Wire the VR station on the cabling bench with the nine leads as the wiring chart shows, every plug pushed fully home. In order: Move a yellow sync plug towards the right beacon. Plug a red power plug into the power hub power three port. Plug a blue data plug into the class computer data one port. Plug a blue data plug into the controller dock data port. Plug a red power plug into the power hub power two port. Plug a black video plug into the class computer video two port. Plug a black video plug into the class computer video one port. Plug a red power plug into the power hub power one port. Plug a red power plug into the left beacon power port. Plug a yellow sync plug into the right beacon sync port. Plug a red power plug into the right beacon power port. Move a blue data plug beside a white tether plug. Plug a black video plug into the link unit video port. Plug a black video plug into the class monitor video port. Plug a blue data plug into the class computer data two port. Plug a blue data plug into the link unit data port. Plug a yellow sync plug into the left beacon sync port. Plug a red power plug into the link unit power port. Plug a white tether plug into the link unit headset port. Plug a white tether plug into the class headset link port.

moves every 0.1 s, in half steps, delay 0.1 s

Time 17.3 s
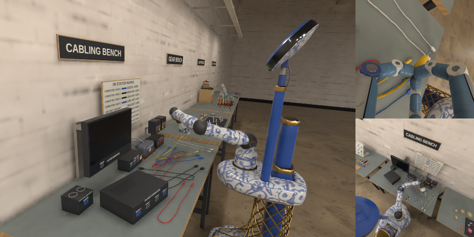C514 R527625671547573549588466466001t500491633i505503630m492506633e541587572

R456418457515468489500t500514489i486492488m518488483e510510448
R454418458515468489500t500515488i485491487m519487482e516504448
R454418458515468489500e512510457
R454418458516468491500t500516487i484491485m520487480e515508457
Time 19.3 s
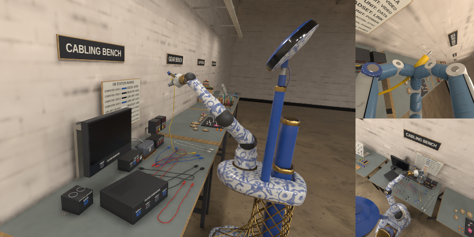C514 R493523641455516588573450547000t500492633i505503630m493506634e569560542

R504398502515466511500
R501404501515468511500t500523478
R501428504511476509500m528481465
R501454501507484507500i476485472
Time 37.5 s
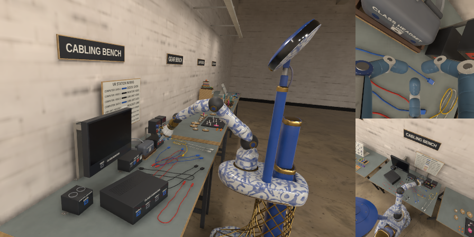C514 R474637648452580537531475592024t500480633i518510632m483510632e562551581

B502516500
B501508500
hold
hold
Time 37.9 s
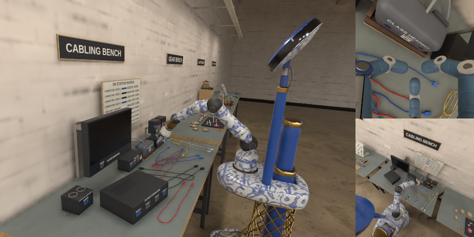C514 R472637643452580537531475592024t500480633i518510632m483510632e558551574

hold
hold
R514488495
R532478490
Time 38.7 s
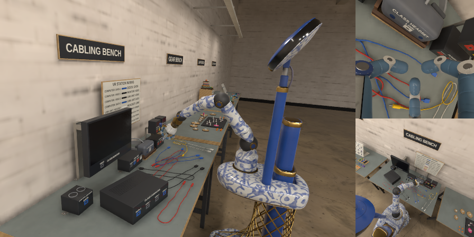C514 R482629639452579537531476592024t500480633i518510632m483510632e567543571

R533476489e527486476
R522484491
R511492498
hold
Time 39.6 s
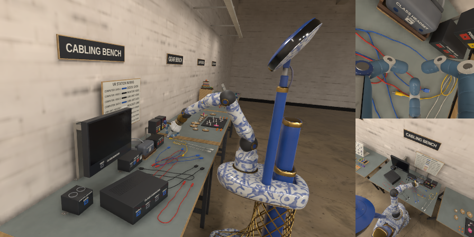C514 R489625637452580537531476592024t500480633i518510632m483510632e575539567

R479506489488514516500
R473510484483522523500
R466512483477530531500
R461512481470540538500
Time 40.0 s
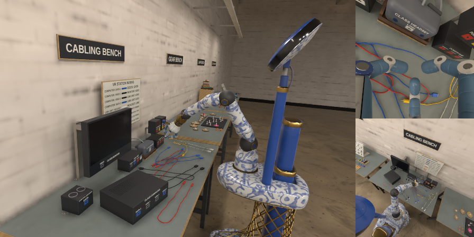C514 R485626635448577536543487590024t500480633i518510632m483510632e574539568

R461512481462550542500e496498525
R467514481456560547500e498498531
R475514487451570550500e498498531
R484504503449576548500e498500531
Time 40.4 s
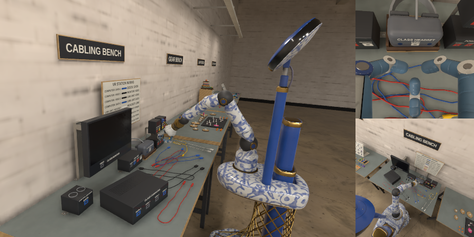C514 R476629631438569537570528565024t500480633i518510632m483510632e572539572

R490488531452582548500e497500530
R499476552453586550500e496502525
R512478562453590550500e496502522
R524486557449594548500
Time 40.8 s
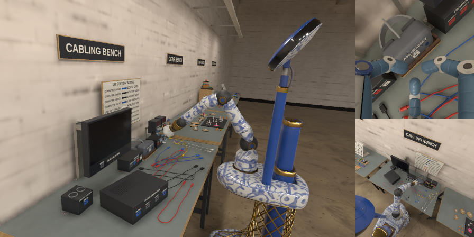C514 R474627637441563550572569498024t500480633i518510632m483510632e571540578

R534500544445596544500
R542514529443598541500
R545526508439598536500
R542532484435596532500
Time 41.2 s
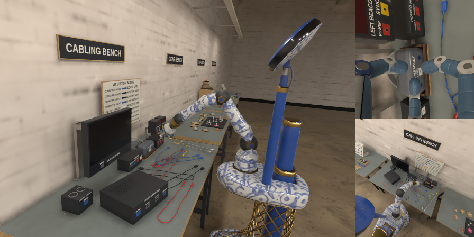C514 R482627648460569560518570431024t500480633i518510632m483510632e571540584

R537534467433594528500
R526530458434590522500
R515524451431586519500e493512531
R502516445431580516500e491514532
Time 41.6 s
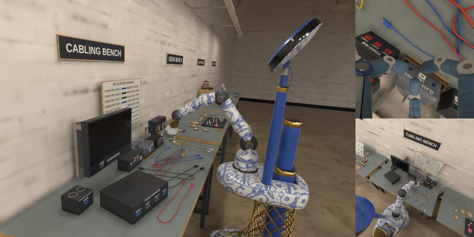C514 R491635641481589541448526419024t500480633i518510632m483510632e570541590

R489504437431572513500e493514534
R479494435431564510500e493512534
R474484435434556508500
R471476440439548507500
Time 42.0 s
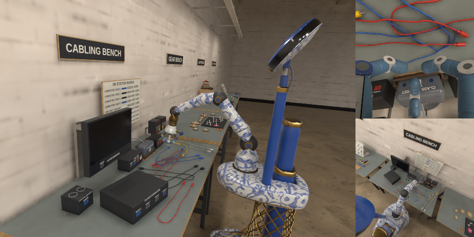C514 R488636624483598495408483464024t500480633i518510632m483510632e568544598

R470470449446540506500
R473466457453534505500
R475466466460526504500
R480472478469518504500
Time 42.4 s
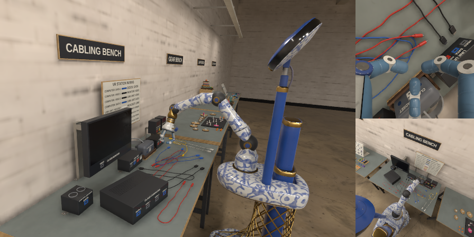C514 R482629612474590465404473502024t500480633i518510632m483510632e568546603

R487482485479512503500
R493490493489506502500
hold
R500498500499500501500
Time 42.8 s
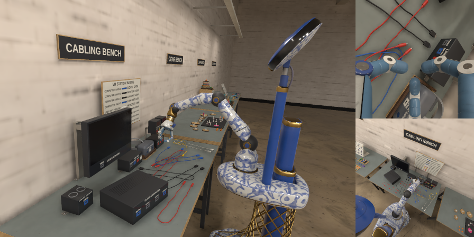C514 R479625609470584455405473513024t500480633i518510632m483510632e569547604

hold
hold
R494522505
R487544509
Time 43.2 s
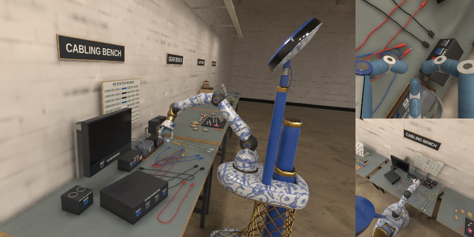C514 R479625609470584455405473513024t500480633i518510632m483510632e569547604

R480562510
R478572512e465540512
R479578513
R477578513
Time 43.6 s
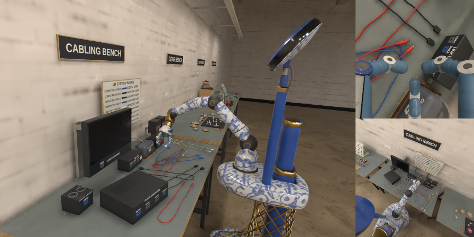C514 R476637611470584454405473513024t500480633i518510632m483510632e563554607

R480570510
R483562505
R489546497
R493530493
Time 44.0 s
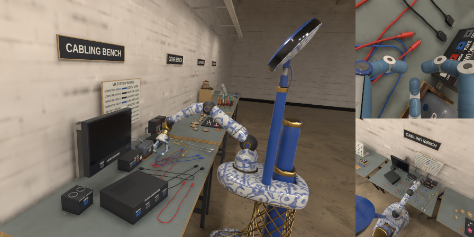C514 R471653613470584454405473513024t500480633i518510632m483510632e556564611

R497514494
hold
hold
hold
hold
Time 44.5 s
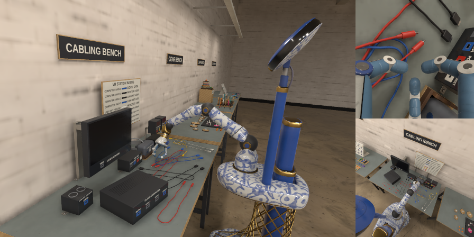C514 R470657612470584455405473513024t500480633i518510632m483510632e555566611

R498506491500496500500
R495514483500490500500
R493520474500486500500
R492524470500484500500
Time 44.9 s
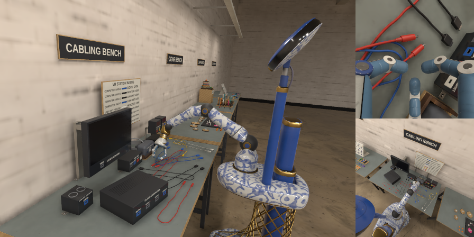C514 R469659609472584453404473509024t500480633i518510632m483510632e553567611

R493524471500486500500
R494524478500488500500
R496520490500490500500
R499516499
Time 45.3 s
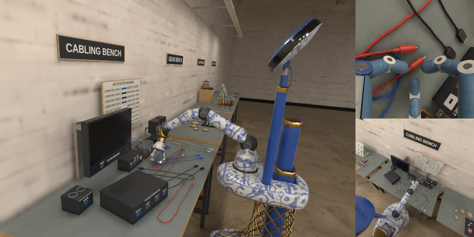C514 R468665604478584450404473498024t500480633i518510632m483510632e549573610

R500516500
R500516500
R500514500
R500514500
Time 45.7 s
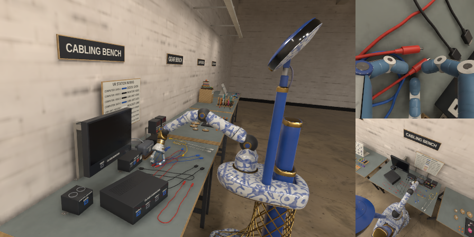C514 R468668604478584450404473497024t500481632i518510632m483510632e549575610

hold
hold
R497506500t500501501i498499500m502498500
R497504500t500503501i496498500m504497500
R497502500t500504501i496498500
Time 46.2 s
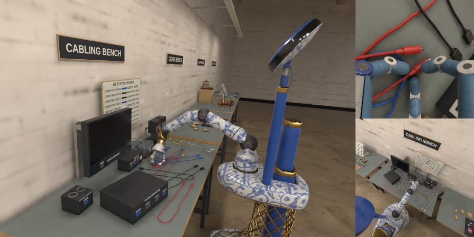C514 R468668604479584451403474497021t500482632i517509632m484510632e548575610

Ri496498500m504497500
Rt500504500i496498500m504498500
Rt500504500i496498500m504498500
Rt500504500i496498500m504498500
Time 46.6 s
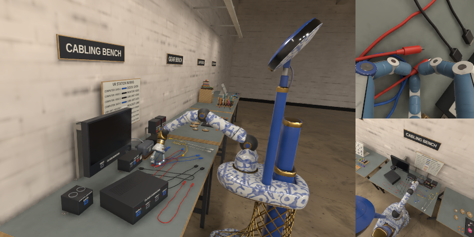C514 R468668604478584451404474497010t500486632i511506633m489506632e549575610

Rt500504500i500501500m504497500
R499496499t500504500i501501500m499500500
R499490499t500505500m499500499
R499480499t500501499i497498499m503498498
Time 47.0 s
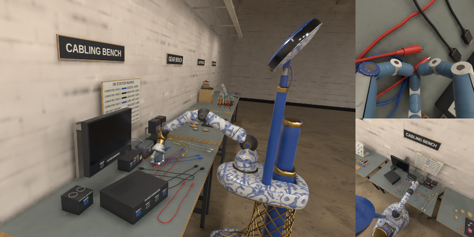C514 R468667603478584450404473497007t500490633i511507633m490506633e549575610

R500472500t500502497i493496496m507496496
R500472500t500503496i491495495m510494494
R500476500t500505496
R500486500t500505497
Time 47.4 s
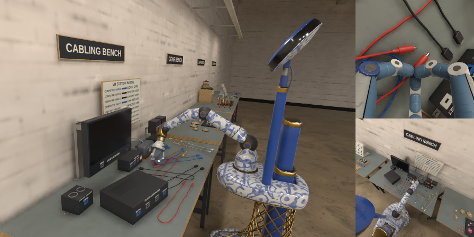C514 R468662603478584450404473498002t500490632i506503630m492506632e550572610

hold
hold
R500472500t500507495i493496496m511493492
R503442503499500501500t500514489i485492487m519488482
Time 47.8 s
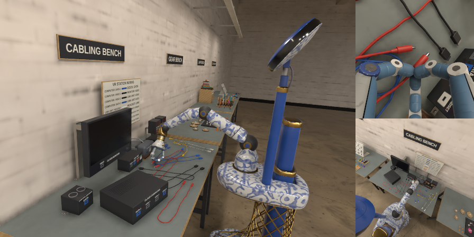C514 R468660603478584450404473497001t500490632i506503630m492505633e550571610

R515420511494508503500t500521482i478487476m526484470
R526408520488516505500t500522481i477487475m527483468
R535404527485518508500i477487475e555434504
R542408535485520508500t500522480m528482467
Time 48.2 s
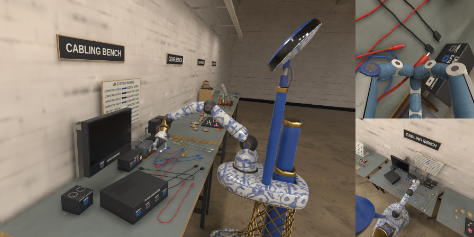C514 R472642606471580448405470507000t500491633i505503630m493506633e557561610

R546412539485520508500i477487474
R549414539485522511500
R549416539485522511500
R550416541485520511500
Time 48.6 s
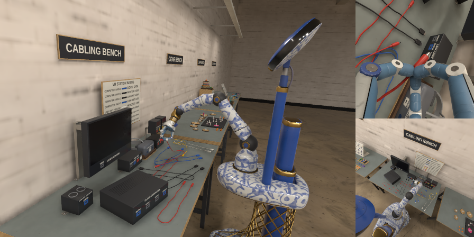C514 R481622615456572446410465526000t500491633i505503630m493506633e572547611

R550416541487520512500
R550416541488522511500
R552414540488522511500
R550416541488520514500
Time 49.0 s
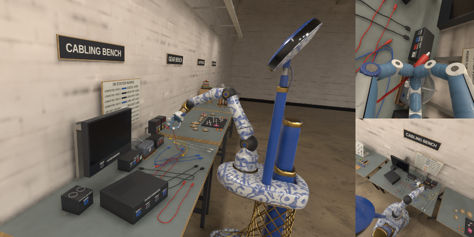C514 R493600625439561449421460547000t500491633i505503630m493506633e590536607

R549416539488520514500
R549416539489520515500
R550416538489522515500
R549418539491522514500
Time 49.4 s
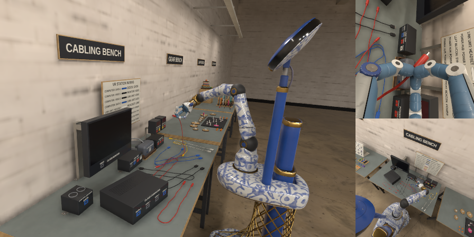C514 R503584633427551455433457560000t500491633i505503630m493506634e599531603

R549416539492520515500
R549416539493520517500
R548414538493522517500
R545412535493522517500
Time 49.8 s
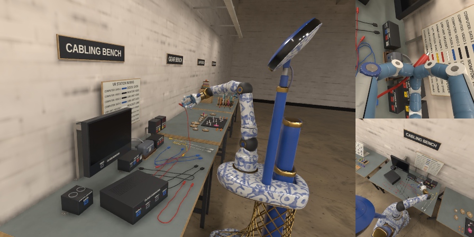C514 R514562644414538467451454574000t500491633i505503630m493506634e609527595

R542410532493522517500
R538408530495522518500
R533404524498522518500
R527402521498522518500
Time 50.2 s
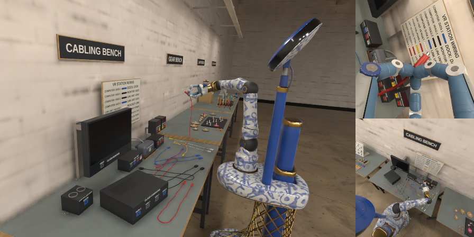C514 R523541651405525481471451582000t500491633i505503630m493506634e615526588

R522400518498522518500
R518398514498522518500
R514398509498522518500
R510396505500522518500
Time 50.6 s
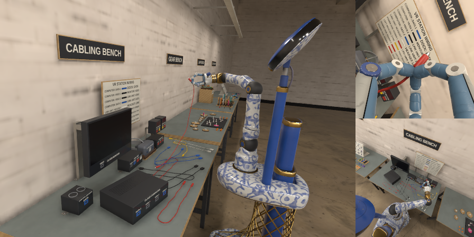C514 R526521654401514495488451586000t500491633i505503630m493506634e618525583

R504394502502524520500
R501400499500522518500
R500426497502516514500
R500452500502512509500
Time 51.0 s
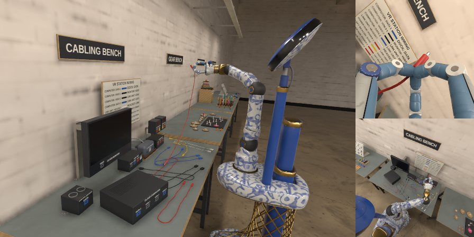C514 R527499655401502511508450586000t500491633i505503630m493506634e620525578

R499462499501508507500
R499466499501508507500
R500466500501508507500
R500466500501508507500
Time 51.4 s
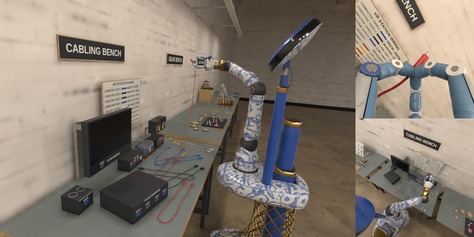C514 R527490655402496517517450585000t500491633i505503630m493506634e621525577

R500464500503508506500
R500464500503508506500
R500466500501508507500
R499466499501508507500
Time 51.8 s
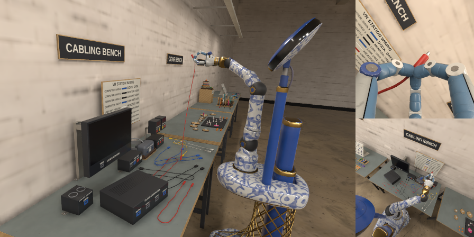C514 R527482655403492523524450583000t500491633i505503630m493506634e621525576

R500464497503508506500
R500462500503508506500
R500446500502510509500
R499432499502514511500
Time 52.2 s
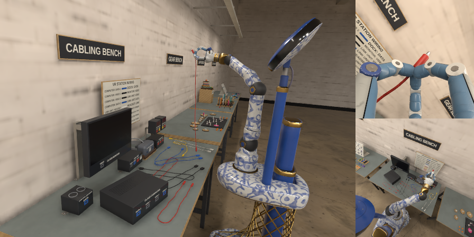C514 R527472655405486530532450581000t500491633i505503630m493506634e620525577

R500438497502512509500
R501456499
R501478501
R500492500501500501500
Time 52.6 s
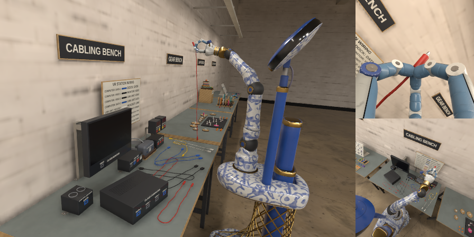C514 R527462655408483534538451578000t500491633i505503630m493506634e618525580

hold
R500500500
hold
hold
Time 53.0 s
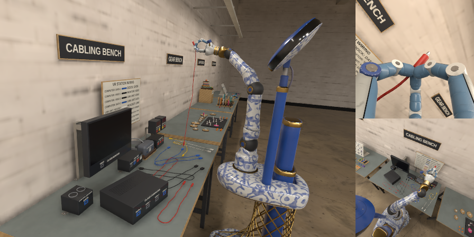C514 R527462655408482534538451578000t500491633i505503630m493506634e618525580

hold
hold
hold
hold
